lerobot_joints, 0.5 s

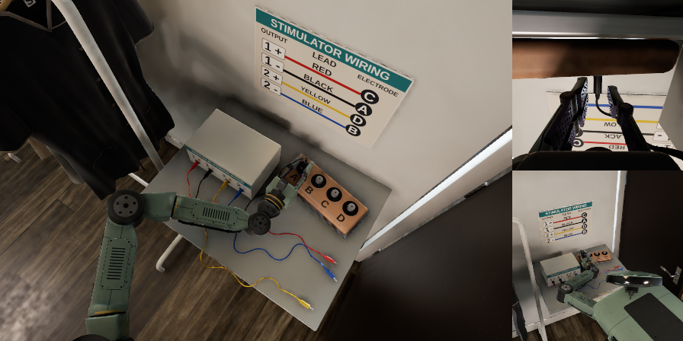R joints -32 97 107 104 7 -61 70, 934 -200 81, 98 -20 0, 20 98 0, 28. Torso joints 589. Base. Camera 441 -267 1020, 39 19 -90, 44 -90 0
{"j1.pos": -32.1, "j2.pos": 96.8, "j3.pos": 106.6, "j4.pos": 104.4, "j5.pos": 7.3, "j6.pos": -61.1, "j7.pos": 69.7, "grip.pos": 23, "t1.pos": 589.1, "forward.pos": 0.0, "left.pos": 0.0, "turn_left.pos": 0.0}

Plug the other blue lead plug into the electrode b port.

{"j1.pos": -37.6, "j2.pos": 100.6, "j3.pos": 100.9, "j4.pos": 116.2, "j5.pos": -6.5, "j6.pos": -65.3, "j7.pos": 72.1, "grip.pos": 23, "t1.pos": 589.1, "forward.pos": 0.0, "left.pos": 0.0, "turn_left.pos": 0.0}
